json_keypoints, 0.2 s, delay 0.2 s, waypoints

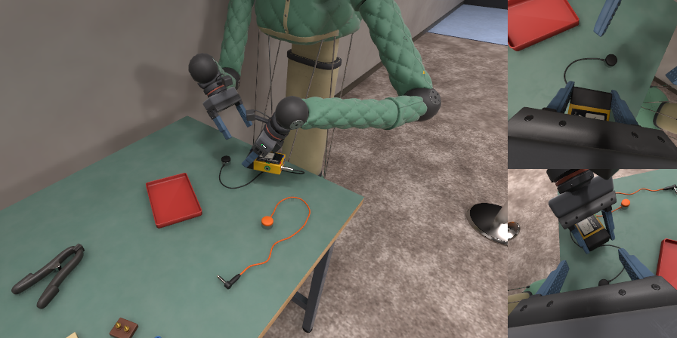R 660 271 150, -3 65 -76, 99 11 5, 92. L 674 336 86, 24 -52 -82, -91 -41 0, 65. Camera 1228 881 662, -56 -54 -63, -69 72 0
{"right": {"points": [663.9, 192.8, 241.3, 604.4, 265.0, 147.5, 715.6, 277.3, 153.4]}, "left": {"points": [645.0, 398.4, 184.3, 634.9, 319.0, 85.3, 712.2, 354.0, 85.7]}}

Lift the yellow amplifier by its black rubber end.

{"right": {"points": [663.0, 192.7, 241.3, 604.2, 265.6, 147.7, 715.5, 276.9, 153.6]}, "left": {"points": [617.4, 388.3, 156.8, 600.1, 312.5, 57.9, 672.1, 333.9, 57.5]}}
